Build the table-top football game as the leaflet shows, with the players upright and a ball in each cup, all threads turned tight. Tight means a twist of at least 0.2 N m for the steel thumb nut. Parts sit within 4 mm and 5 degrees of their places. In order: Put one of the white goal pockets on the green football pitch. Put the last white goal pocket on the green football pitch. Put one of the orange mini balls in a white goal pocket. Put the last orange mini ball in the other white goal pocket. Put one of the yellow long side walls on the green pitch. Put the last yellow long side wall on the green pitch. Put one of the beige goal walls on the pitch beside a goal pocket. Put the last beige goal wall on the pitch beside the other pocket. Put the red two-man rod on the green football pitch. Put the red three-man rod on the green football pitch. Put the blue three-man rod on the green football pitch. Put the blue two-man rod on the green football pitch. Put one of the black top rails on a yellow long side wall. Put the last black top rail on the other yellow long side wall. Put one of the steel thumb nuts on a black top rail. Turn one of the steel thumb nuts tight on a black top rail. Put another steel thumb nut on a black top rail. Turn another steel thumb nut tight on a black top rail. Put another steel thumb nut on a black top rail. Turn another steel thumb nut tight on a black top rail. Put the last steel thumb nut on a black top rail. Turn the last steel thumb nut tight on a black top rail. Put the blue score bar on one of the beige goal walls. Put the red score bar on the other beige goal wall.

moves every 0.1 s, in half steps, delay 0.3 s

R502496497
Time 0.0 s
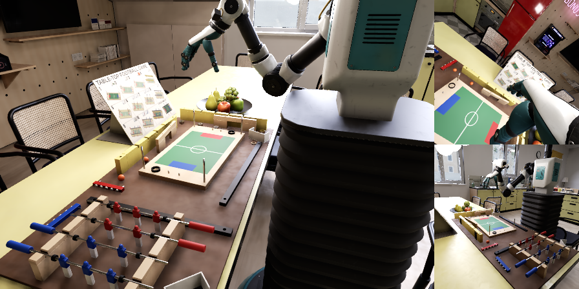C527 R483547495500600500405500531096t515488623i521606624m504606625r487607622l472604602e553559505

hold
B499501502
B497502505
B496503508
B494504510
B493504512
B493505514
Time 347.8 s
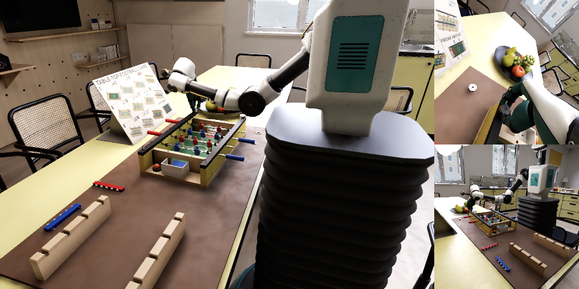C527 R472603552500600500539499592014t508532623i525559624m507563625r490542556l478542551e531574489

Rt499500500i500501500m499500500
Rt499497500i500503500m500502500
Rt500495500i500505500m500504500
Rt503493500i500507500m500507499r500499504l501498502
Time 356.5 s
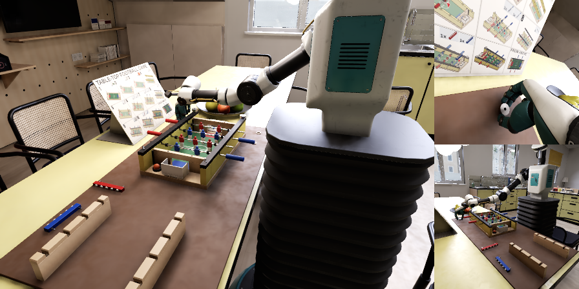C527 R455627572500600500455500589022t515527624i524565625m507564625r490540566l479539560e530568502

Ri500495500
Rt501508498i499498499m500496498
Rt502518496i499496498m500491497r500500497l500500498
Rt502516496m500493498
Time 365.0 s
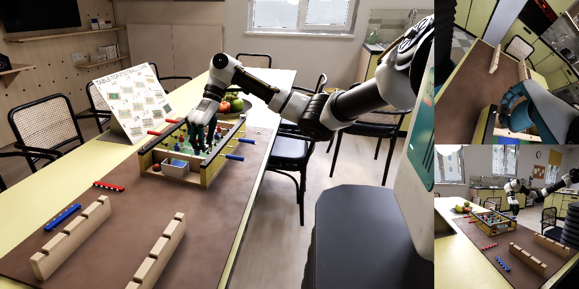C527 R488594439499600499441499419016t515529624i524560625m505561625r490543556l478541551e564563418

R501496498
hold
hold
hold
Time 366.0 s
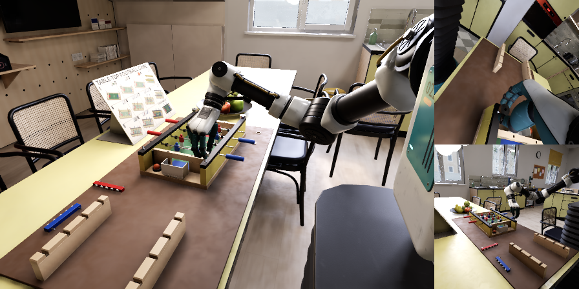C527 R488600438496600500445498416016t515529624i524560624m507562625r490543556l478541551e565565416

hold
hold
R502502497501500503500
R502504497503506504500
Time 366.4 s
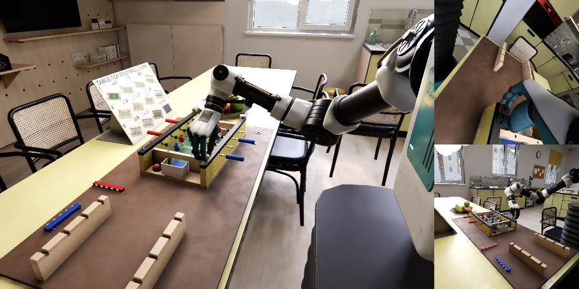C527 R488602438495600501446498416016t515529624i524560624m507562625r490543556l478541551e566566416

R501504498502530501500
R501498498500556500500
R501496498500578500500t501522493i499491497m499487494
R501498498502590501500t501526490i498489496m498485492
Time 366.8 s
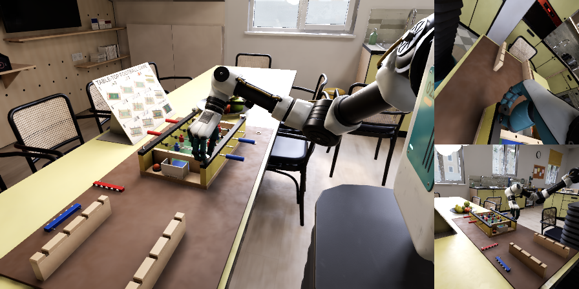C527 R488602438494600501445497416017t516529624i524561625m507562625r490543556l478541551e568566416

R499498497502594501500t502527490i498488496m498484492
R499498497502594501500
R499498497499596502500
R498498499499600502500
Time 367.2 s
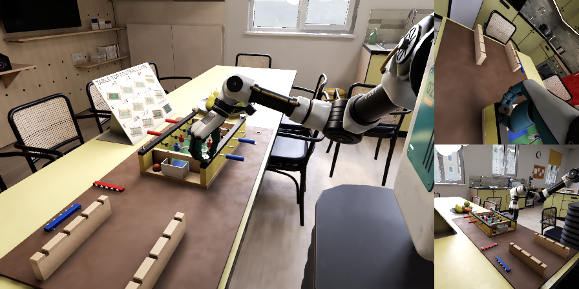C527 R488603438496600505412498452016t516530624i524561625m506562625r490543556l478541551e582566417

R498498499500606500500
R498496499503606499500m501487493
R497498501501604498500
R497498501501606498500
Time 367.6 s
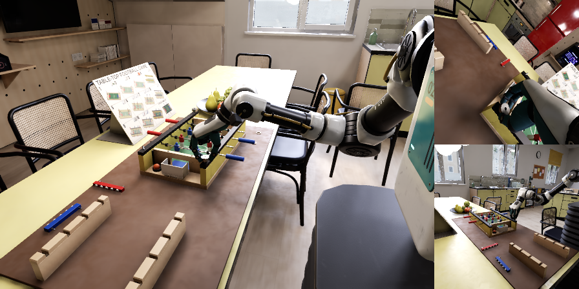C527 R488603438499600506402498518015t515531624i525561625m504560624r490543556l478541551e587574409

R500498500501606498500
R500498500501604498500
R500498500501596498500
R500496500501586498500t502525491m500488495
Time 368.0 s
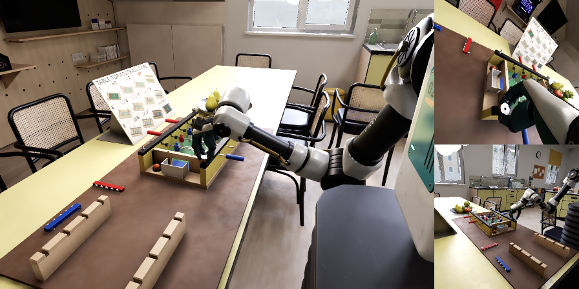C527 R488603438502600505432498573015t515530624i525561625m505560624r490543556l478541551e569588387

R500496500501560498500t501513496i498494498m500494497
Rt501500500i500501500m500500499
R501496498499506497500t501498500i500503500m500502500
Rt501496500i500505500m500504500
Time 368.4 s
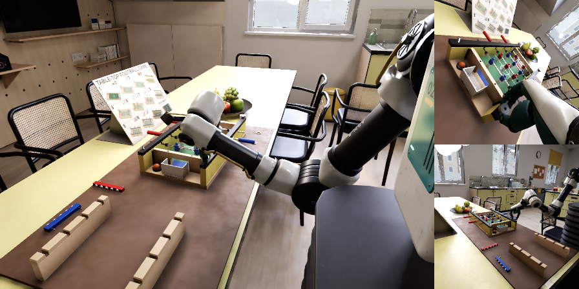C527 R488603438505600502502498600015t515530624i525560625m505560624r490543556l478541551e550588377

R501498498t500495500i500508500m500508501r500498502l500499501
R501498498500500500500t500495499m501507500r500499504l501497503
Rt500498500i499504500m501504500r500497505l500498505
Rm501502500r500499506
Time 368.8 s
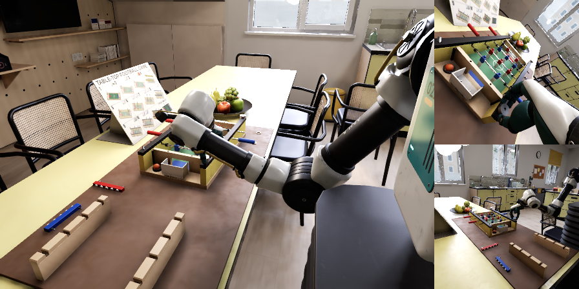C527 R488603438507600501514498599021t515526624i525563625m505563624r490543556l478541551e546586377

R501496498500478500500t500498500i499503500m500504500l500500502
R500496500501442503500t500499500i500502500m500502500r500500504l501500502
R501496503503416504500t500495500i500506500m500506500
R500496504502408505500t500498500i500502500m500502500r500500502l501500502
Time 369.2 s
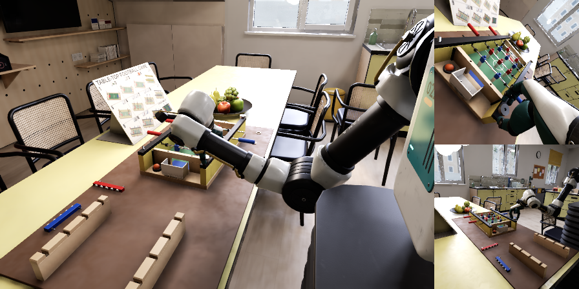C527 R488603438507600501514498599032t515523624i524570625m506569625r490540561l478539556e546586377

R496494503500406504500t500494500i500506500m500507500l500500502
R493494501500406504500t500499500i500501500m500501500
R490494497500406504500t500493500i500507500m500507500
R491496495498406503500
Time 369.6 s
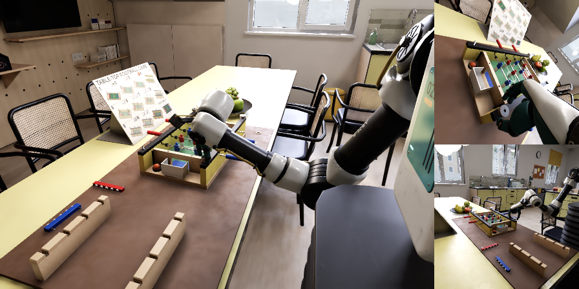C527 R488603439504600504473497596039t515520624i524574625m506574625r490540565l479539558e560589382

R491494495495428504500
R491494500494464506500
R486496497
R475496491
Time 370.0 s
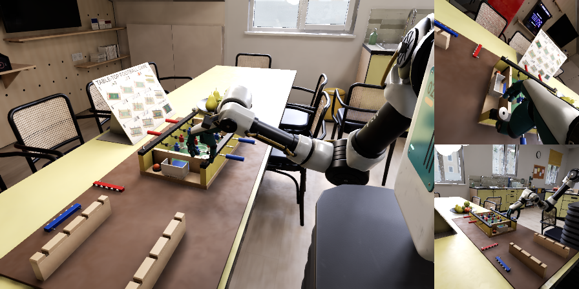C527 R486603440498600505415496553052t515513624i524581625m506581625r490540566l479539559e578583398

R469496490
R467496493
R470496504t501506500
R476496514t500508500
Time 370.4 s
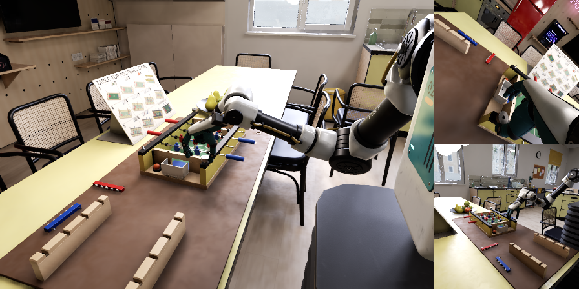C527 R484602439496600502408495539057t514510624i524582625m506582625r490540566l479539559e579580402

R483496523t498510500
R493496528t495509500
R505498528t493506500
R516498525t492502500
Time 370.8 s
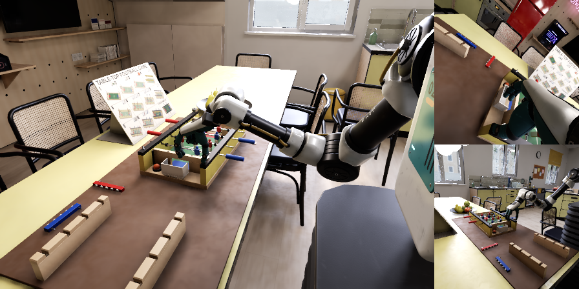C527 R478602438495600502408495539061t518506624i524582625m506582625r490540566l479539559e571582399

R524498515t493498500
R529498505t495495500
R529496493t498495500
R525498484t500493500
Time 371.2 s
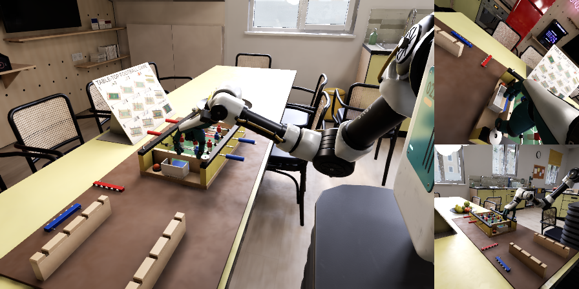C527 R476602443495600502408495540049t518518624i524582625m506582625r490540566l479539559e571580402

R515498476t502493500
R507496472t503495500
R496496470t505495500
R487496474t507498501
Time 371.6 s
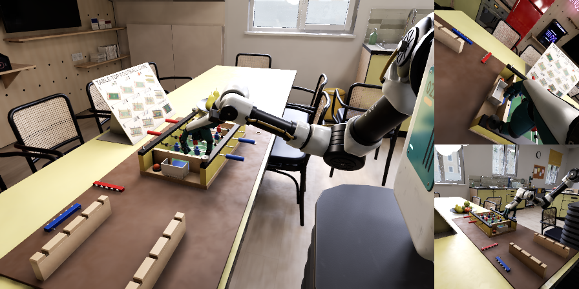C527 R482602444495600502408495539052t510515624i524582625m506582625r490540566l479539559e578578405

R483496481t508501501
Rt508504501
Rt506507501
Rt503506500
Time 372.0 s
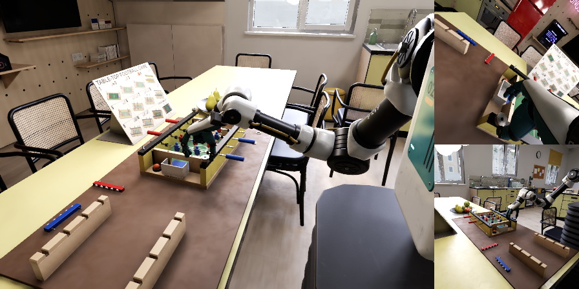C527 R483602440495600502408495539061t510506624i524582625m506582625r490540566l479539559e578580402

Rt500506500
R498496499t499506500
R488496498t498506500
R478496499t497506500
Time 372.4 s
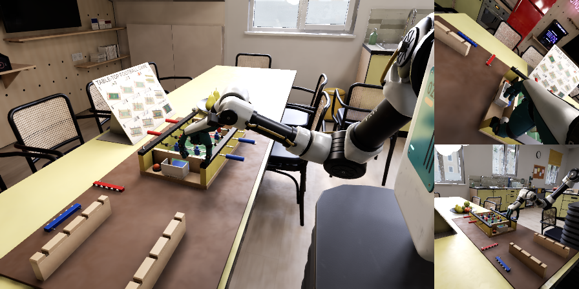C527 R481602438495600502408495539058t519508625i524582625m506582625r490540566l479539559e577581401

R476496507t496507499
R480496516t495507499
R489496524t494506499
R499496527t493504500
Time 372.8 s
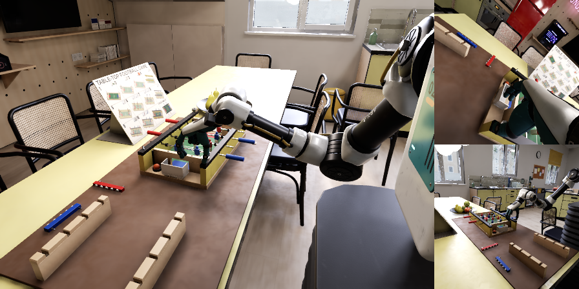C527 R479602438495600502408495540058t519509625i524582625m506582625r490540566l479539559e574582400

R511498525t493501500
R519498520t493497500
R525498509t496495500
R528496499t498494500
